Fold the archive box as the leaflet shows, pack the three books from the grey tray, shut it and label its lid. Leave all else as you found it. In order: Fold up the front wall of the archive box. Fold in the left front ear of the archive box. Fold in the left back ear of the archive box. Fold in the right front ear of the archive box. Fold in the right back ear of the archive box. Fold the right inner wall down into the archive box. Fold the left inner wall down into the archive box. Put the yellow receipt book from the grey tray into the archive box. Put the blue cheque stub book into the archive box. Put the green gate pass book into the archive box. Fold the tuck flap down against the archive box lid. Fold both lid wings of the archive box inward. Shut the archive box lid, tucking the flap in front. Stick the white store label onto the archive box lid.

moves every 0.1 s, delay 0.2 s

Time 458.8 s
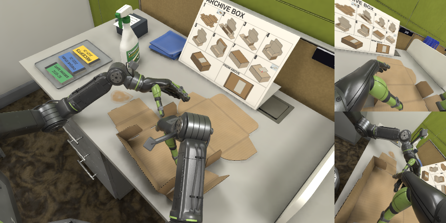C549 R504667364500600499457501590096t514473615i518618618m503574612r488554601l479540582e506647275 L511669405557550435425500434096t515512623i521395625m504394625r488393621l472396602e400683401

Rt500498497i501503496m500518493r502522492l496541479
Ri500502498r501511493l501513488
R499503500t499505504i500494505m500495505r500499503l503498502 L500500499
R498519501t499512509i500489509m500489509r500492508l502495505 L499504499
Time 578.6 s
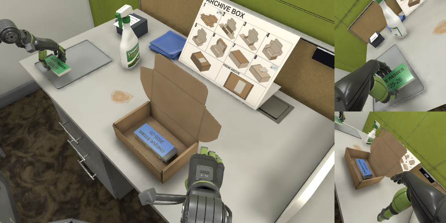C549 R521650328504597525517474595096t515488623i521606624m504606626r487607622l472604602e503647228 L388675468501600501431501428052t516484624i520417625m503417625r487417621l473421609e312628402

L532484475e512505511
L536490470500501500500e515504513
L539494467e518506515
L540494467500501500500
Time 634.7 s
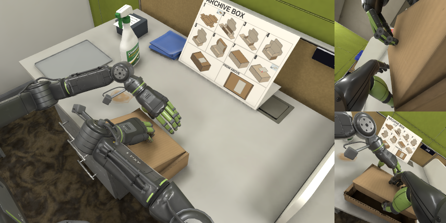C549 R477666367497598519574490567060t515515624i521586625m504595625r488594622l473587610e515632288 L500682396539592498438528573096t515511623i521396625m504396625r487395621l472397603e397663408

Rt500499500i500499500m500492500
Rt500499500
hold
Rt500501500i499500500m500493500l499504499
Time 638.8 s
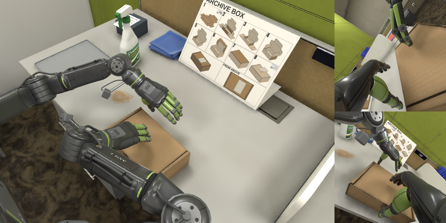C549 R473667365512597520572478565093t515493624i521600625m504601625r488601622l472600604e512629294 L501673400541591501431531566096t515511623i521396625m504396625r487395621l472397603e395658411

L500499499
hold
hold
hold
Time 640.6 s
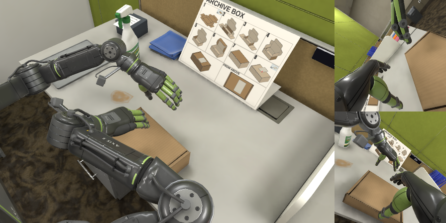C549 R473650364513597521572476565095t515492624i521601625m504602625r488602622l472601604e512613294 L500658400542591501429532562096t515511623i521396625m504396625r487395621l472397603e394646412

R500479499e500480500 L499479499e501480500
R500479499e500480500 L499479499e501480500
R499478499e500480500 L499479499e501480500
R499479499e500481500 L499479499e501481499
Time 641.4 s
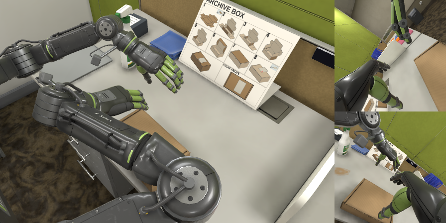C549 R473632364513597521572476565095t515492624i521601625m504602625r488602622l472601604e511594294 L500639400542591501429532562096t515511623i521396625m504396625r487395621l472397603e394627412

R499499499
hold
hold
R511503500499494499500t500502500i500498500m500499500r500497500l500498501 L492501505499493496500t500498501i500502501m500502500r500503500l500501501
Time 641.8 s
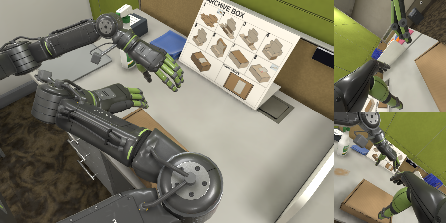C549 R473631364513597521572476565095t515492624i521601625m504602625r488602622l472601604e512593294 L500638401542591501428532562096t515511623i521396625m504396625r487395621l472397603e393626412

R523508500497487498500t500507502i500496501m500498501r500494500l500496502 L484504512498486493500t500495501i500504500m500504500r500505500l500503502
R527509500497484497500t500505500i500495500m500495500r500496500 L480505514498484492500t500492502i499502500m500501500
R527508500498484497500t500508501i500497501m500498500r500496500l500497502 L480504513498484492500t500495500i500502500m500504500r500504500
R527509500498484497500t500517501i500492501m500496500 L481505513498484492500t500495501i500503501m500502500l500502501
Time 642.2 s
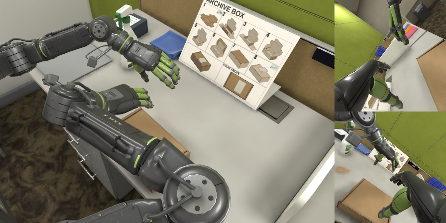C549 R478633365513597520565476572091t515495625i521599626m504601625r488599622l472599605e514594287 L497639404546589505424537554096t515509624i521399626m504398625r487398621l472398604e386629413

R527509500497484497500t500501499i500497499m500495500r500495500l500495502 L482506514498485492500t500488503i500508502m500505501r500504500l500503501
R527509501497484497500t500497499i500500499r500495500l500497501 L482506514498485492500t500500499i500504500m500504500
R526509501498484497500t500496499i500500499m500495500r500495500l500498501e502503476 L481505513498484492500m500505500r500504500l500502501
R526509500498485497500t500501499i500496500m500495500r500495500l500496501 L481505513498484492500i500500499m500504500
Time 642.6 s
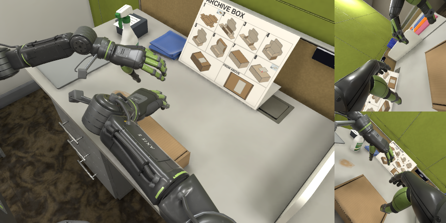C549 R490637365513597519544477587071t515508626i521591626m504596625r488594622l473595607e518598272 L489642410555583514419548533083t515500626i521403626m504401625r487402621l473403606e371634414

R527508500498485497500t500507500i500491500m500495500r500495500l500493502 L482505513498484492500t500500499i500502499m500505500r500504500l499501500
R527509500497484497500t500503500i500496500m500495500r500495500 L482506513498484492500t500496500i500503500r500503500
R526508501497484497500t500504500i500496500m500495500r500495500l500495500 L482505513498484492500t500495500i500504500m500504500r500505500l500503501
R526508501497484497500i500496500m500495500r500496500l500496500 L482505514498484492500t500495500i500504500
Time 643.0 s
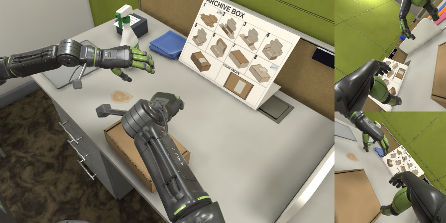C549 R502642366513598518521480596069t515505625i521588626m504589625r488587622l473589609e519600262 L481644417560576525420559511081t515502624i521407626m504407626r487406621l473406608e360642410

R526509500497484497500t500508500m500495500r500495500l500496500 L482506514498484492500t500496500i500504500m500504500r500504500l500503501
R527508500498485497500t500503500i500496500m500495500r500496500l500497500 L483506514498483492500t500496500i500504500
R526508501498485497500t500504500i500495500m500495500r500495500l500495500 L483505514498483492500t500494500r500504500l500504501
R526509501497484497500t500503500i500495500m500495500r500496500l500496500 L482505514498484492500t500482499i500509500m500505499e501529468
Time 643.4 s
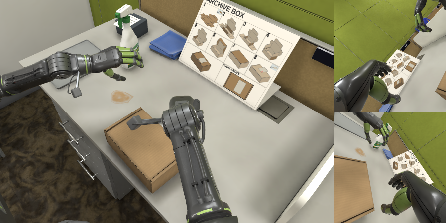C549 R514646367513598516496484599058t515510625i521583626m504583625r488582622l473583609e519600260 L473647423562570537428569491070t515496624i521411625m504412626r487411621l473410609e354655399

R526509501497483496500t500504500i500495500m500495500r500495500l500495500 L482506514498484492500t500496500i500504500m500505500r500505500l500504500e504527467
R525508501497483496500t500504500i500494500m500495500r500496500l500496500 L483506514498483492500t500499500i500501500m500502500r500503500l500503500
R526508501497484496500t500505500i500494500m500495500r500495500l500495500 L483505514498483492500t500495500i500504500m500504500r500504500l500504500
R526509501497484497500t500505500i500494500m500495500r500495500l500496500 L483505514498484493500t500498500i500502500m500501500
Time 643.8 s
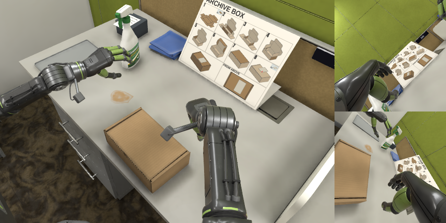C549 R526650368514598515472489595047t515515625i521577626m504576625r488576622l473578609e519604263 L465649430559564549442576472051t515484624i521419626m504417625r487416621l473414609e354668385

R524508501497485497500t500505500m500496500 L484505512498485493500t500492499i500505500m500502500
R514505500499491497500t500505500 L490504507499490496500t500503500i500500499m500501500
Rt500506498i500496499m500498499 Li500499500
Rt500502500i500500499m500499500
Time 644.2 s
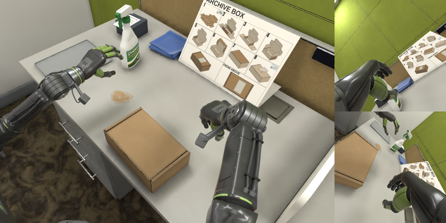C549 R538654369514598514450495587034t515521625i521570626m504570625r488570622l473572609e518608272 L457652437553559561460581457047t515482624i521421626m504419625r487420621l473418609e360678368

Ri500501500
hold
Rm500501500
hold
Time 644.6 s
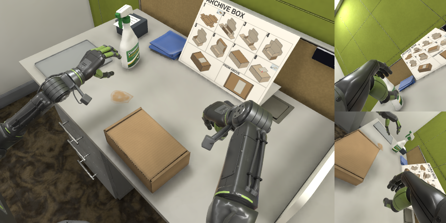C549 R539655368515598515448495585030t515524625i521569625m504569625r488569622l473572609e518609273 L457652438552559562462581455050t515485624i521420626m504420625r487420621l473418609e361679366

L499499501
hold
L499499500
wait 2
B500503500
B501511499
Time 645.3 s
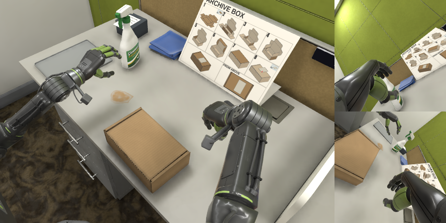C549 R539655369515598515448495585031t515524625i521570625m504570625r488569622l473572609e518609273 L457652438552559562462581455050t515485624i521420626m504420625r487420621l473418609e361679366

B501522499
R497498503499500500500 B501533498
L496500503499500499500 B502543498
B503551497
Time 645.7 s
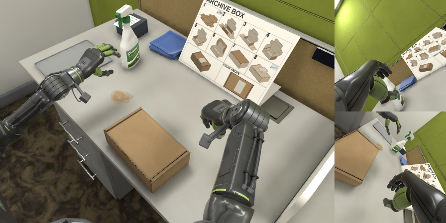C549 R537655371515598515449495586031t515524625i521570625m504570625r488569622l473572609e515609276 L455652441552559562461581456050t515485624i521420626m504420625r487420621l473418609e358679370

B503557496
B503561496
B503562496
B503562496
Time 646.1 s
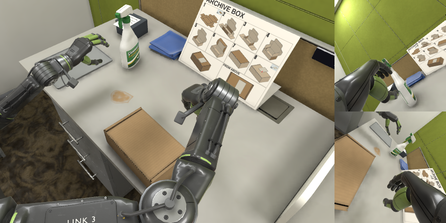C549 R522655387515598514449496586031t515524625i521570625m504570625r488569622l473572609e501608293 L441652458553559561462581455050t515485624i521420626m504420625r487420621l473418609e345679387

B503560497
B503555497
B503548497
B502539498
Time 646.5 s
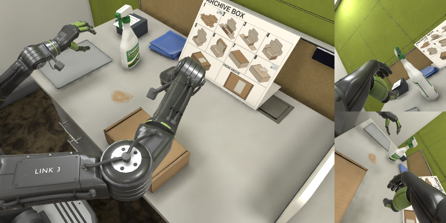C549 R506655407515598514450496587031t515524625i521570625m504570625r488569622l473572609e483609312 L425652478553559561461581456050t515485624i521420626m504420625r487420621l473418609e329679408

B501529498
B501518499
B501508499
hold
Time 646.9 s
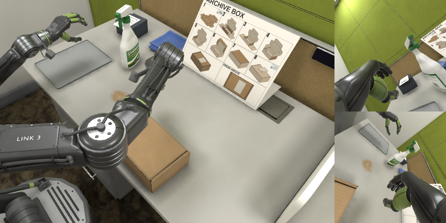C549 R495655420516598513451496587031t515524625i521570625m504570625r488569622l473572609e472609325 L415653492554559560461581456050t515485624i521420626m504420625r487420621l473418609e318679422

hold
hold
hold
L509502516
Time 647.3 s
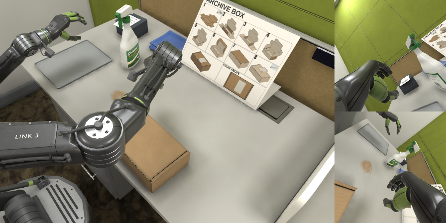C549 R495655421515598514451496587031t515524625i521570625m504570625r488569622l473572609e471609327 L415652493554559560461581456050t515485624i521420626m504420625r487420621l473418609e317679424

R499499500 L521505531500499500500
L526506536500498500500
L525506535500498500500
L524505535500498499500
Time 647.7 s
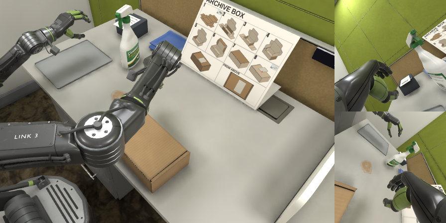C549 R494655421516598514451496587031t515524625i521570625m504570625r488569622l473572609e471609327 L419654500553559561461581456050t515485624i521420626m504420625r487420621l473418609e322677428

L524505535
L525505535500499500500
L523505533500498500500
L514503519
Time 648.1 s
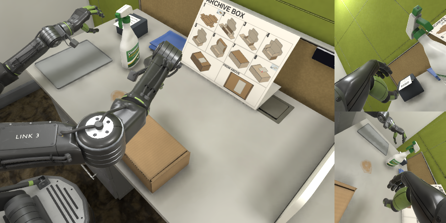C549 R494655421516598514451496587031t515524625i521570625m504570625r488569622l473572609e471609327 L430657516552559562462581455050t515485624i521420626m504420625r487420621l473418609e335672435

L504500505
hold
hold
hold
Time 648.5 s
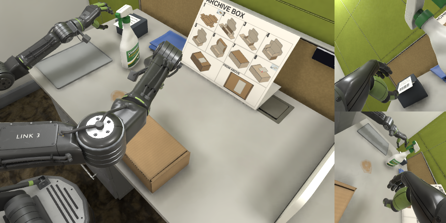C549 R495655421515598514451496587031t515524625i521570625m504570625r488569622l473572609e471609326 L437659525551559563463581454050t515485624i521420626m504420625r487420621l473418609e344668438

hold
L503513505504500497500t500497500i500502500r500504500l500503500
L506527510508499494500t500491499i500505499m500502499r500505500l500505500
L509532509507500494500t500496500i500505500m500505500
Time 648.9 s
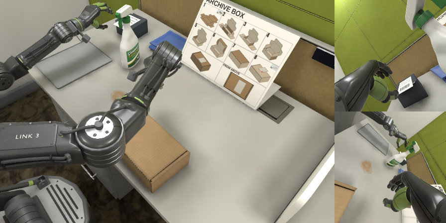C549 R494655421516598514451496587031t515524625i521570625m504570625r488569622l473572609e471609326 L437658525551559563463581454050t515485624i521420626m504420625r487420621l473418609e344668438

L511526507505501496500r500502500
L511518510503500498500t500499500m500499500e528480504
L511512512t500491499i500504500m500501500e518479515
L509506513t500501500i500501500e512478521
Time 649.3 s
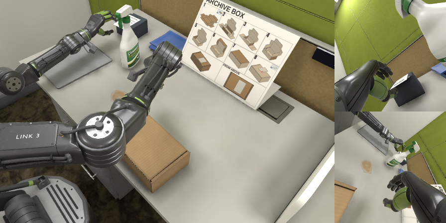C549 R494655421515598514451496587031t515524625i521570625m504570625r488569622l473572609e471609327 L441670530555548568470588462041t515480624i521425625m504424625r487424621l473423609e360665429

L508502512i500499500e509478522
L504499507i500498500e505486515
L500499502e502495506
hold
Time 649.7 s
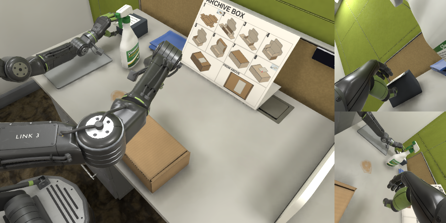C549 R494655421516598514451496587031t515524625i521570625m504570625r488569622l473572609e471608326 L446674535555547569471588463038t515479624i521427626m504425625r487425621l473423609e366656437

Lt500494500i500506500m500505500r500506500l500505500
Lt500490500m500510500r500510500l500510500
Lt500496500i500506500m500506500r500505500
Lt500496500i500506500m500505500r500505500
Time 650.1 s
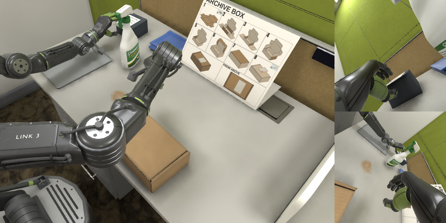C549 R494655421516598514451496587031t515524625i521570625m504570625r488569622l473572609e471608326 L446674536555547569471588463038t515480624i521427626m504426625r487426621l473424609e366655438

Lt500499500i500501500m499500500
Lt500492499i500504499m500502500
Lt500498500m500501500
Lt501492498i500507499m500503499
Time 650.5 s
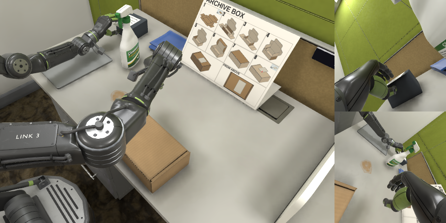C549 R494655421515598514451496587031t515524625i521570625m504570625r488569622l473572609e471608326 L446674536555547569471588463024t515473624i521434626m504434625r487434622l473433609e366655438

Lt500499500i500500501m500501500r500505500l500505500
Lt500493498i500502499m500502499l500506500
Lt499500501i500503500m500504500r500505500l500505500
Lt499500501r500505500l500506500
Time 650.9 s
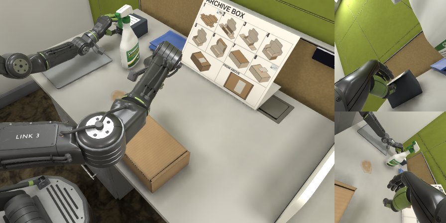C549 R494655421516598514451496587031t515524625i521570625m504570625r488569622l473572609e471608326 L446674536555547569471588463014t516466623i521439625m504436625r487436622l473434609e366655438

Lt500501502i500502501m500503501r500505500l500506500
Lt500498501i500503501m500504501r500505500l500506500
Lt500496500i500504500m500504500r500505500l500505500
Lt500494500i500506500m500505500r500504500
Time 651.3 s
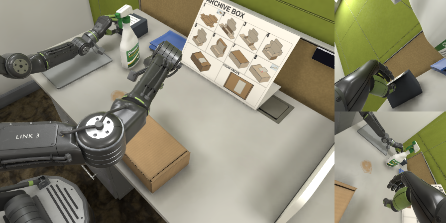C549 R494655421516598514451496587031t515524625i521570625m504570625r488569622l473572609e471608326 L446674536555547569471588463010t515466624i521441625m504440625r487443622l473442610e366655438

Lt500494500i500506500m500505500
Lt500495500i500501500m500505500r500501500
Lt500494498i500504498m500501499r500501499l500503500
Lt501485494i499508496m500502498r501502499
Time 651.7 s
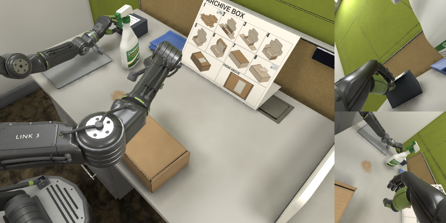C549 R494655421516598514451496587031t515524625i521570625m504570625r488569622l473572609e471608326 L446674536555547569471588463002t515462625i521446626m504445626r487448622l473447610e366655438

L499499500t502478491i499512495m500504497r501503499
Lt503478491i499513495m501506497
hold
Lr500504498
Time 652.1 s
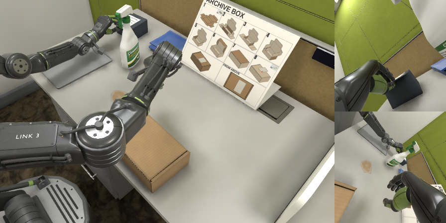C549 R494655421515598514451496587031t515524625i521570625m504570625r488569622l473572609e471608326 L446674536555547569471588463000t515460624i521446626m504446625r488448622l473450610e366655438

hold
L499499499
L499493500
L500485501
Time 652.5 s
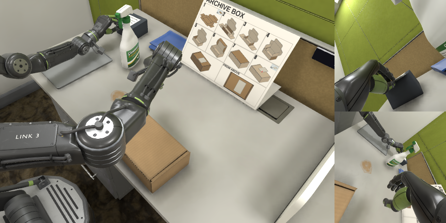C549 R494655421516598514451496587031t515524625i521570625m504570625r488569622l473572609e471609326 L446673536555547569471588464000t515459624i522447626m505446625r487449621l473450610e366655438

L501479501
L501474502
L501471503
L501468504
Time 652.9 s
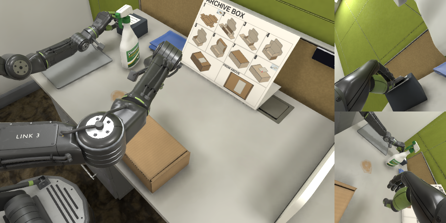C549 R494655421515598514451496587031t515524625i521570625m504570625r488569622l473572609e471608326 L447668537555547569470588463000t515458624i522448626m505447624r487451620l473450610e366656437

L501466502
L498466499
L491471492
L485477483501501499500
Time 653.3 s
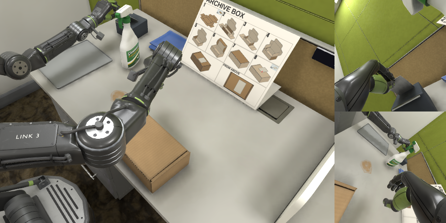C549 R494655421516598514451496587031t515524625i521570625m504570625r488569622l473572609e471608326 L448655538555548569470588463000t515457624i522448626m505446625r488452620l473450610e365655439

L478484473501502499500
L472491466500503500500
L469495461500503500500
L468496459500503499500
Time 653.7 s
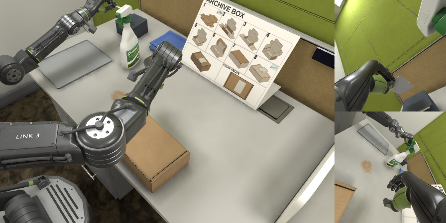C549 R494655421515598514451496587031t515524625i521570625m504570625r488569622l473572609e471608326 L442645531556547568470588464000t515457624i522448626m505446625r488452620l473450610e354663439

L468497458500503499500
L468497459500503500500
L467497460500503500500
L468497460500503500500
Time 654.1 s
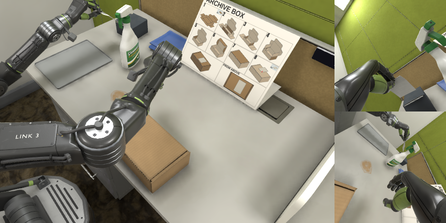C549 R494655421515598514451496587031t515524625i521570625m504570625r488569622l473572609e471608326 L429644513559547565469588465000t515457624i522448626m505446625r488452620l473450610e336674432

L472498460500503500500t503483492r500500501
L478498460501503500500
L489499459e482505480
L501500459e490504484
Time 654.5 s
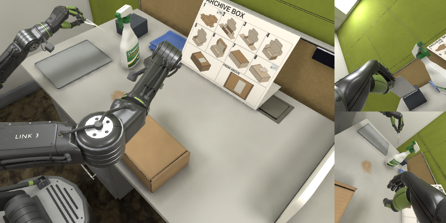C549 R494655421515598514451496587031t515524625i521570625m504570625r488569622l473572609e471609327 L416643494562547562467588466000t515457624i522448626m505446625r488452620l473450610e320679422

L513500458500500500500e502503487
L522500458t503483493i498512495m500506497r500501500e511503488
L528501458e517502491
L530501459e520500496
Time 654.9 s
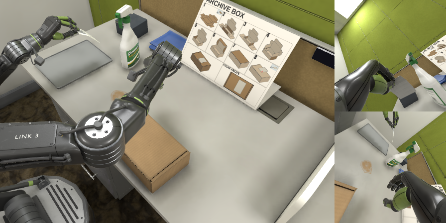C549 R494655421515598514451496587031t515524625i521570625m504570625r488569622l473572609e471609327 L416643476563547562466588467000t515457623i522448626m505446625r488452621l473450610e316681414

L533501462500501500500e522499504
L535501465500502500500r500501499e526497511
L537502467500502500500e529494516
L539502468500502500500e533491518
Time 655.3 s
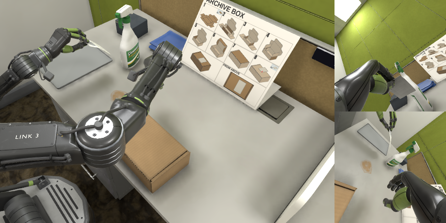C549 R494655421516598514451496587031t515524625i521570625m504570625r488569622l473572609e471609327 L430644458563547562466588467000t515457623i521448625m505447625r488453621l473450610e324681412

L540502468500502500500e536488518
L540502469499502500500e537488509
L540501469499502500500e538489497
L537501470500503500500e535487497
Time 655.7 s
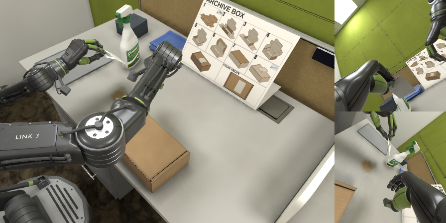C549 R494655421515598514451496587031t515524625i521570625m504570625r488569622l473572609e471609327 L448646443565547560465588468000t515457623i521448625m505447625r488454620l473450610e339678419

L521500482e521490502
L505499495e507496502
Le501500501
hold
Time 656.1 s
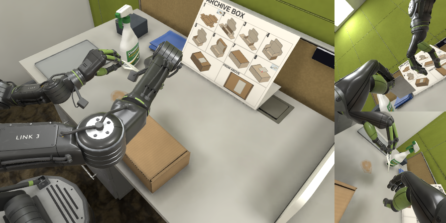C549 R495655421515598514451495587031t515524625i521570625m504570625r488569622l473572609e471608327 L463646432566547559465588469000t515457623i521448625m505447625r488454620l473450610e353673419

hold
hold
L499499501
hold
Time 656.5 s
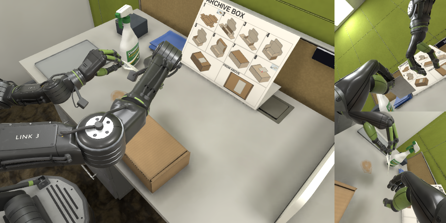C549 R494655421516598514451496587031t515524625i521570625m504570625r488569622l473572609e471609327 L463646432566547558464588469000t515457623i521448625m505447625r488454620l473450610e353673419

L498499501
hold
hold
hold
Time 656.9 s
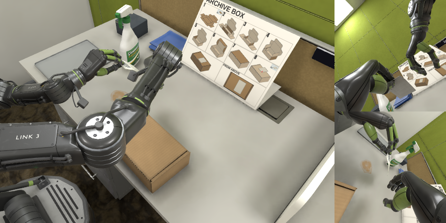C549 R494655421515598514451496587031t515524625i521570625m504570625r488569622l473572609e471609327 L463646432566547558464588469000t515457623i521448625m505447625r488454620l473450610e353673419

B499497500
B497490500
B493480501
B489470501
B485461501
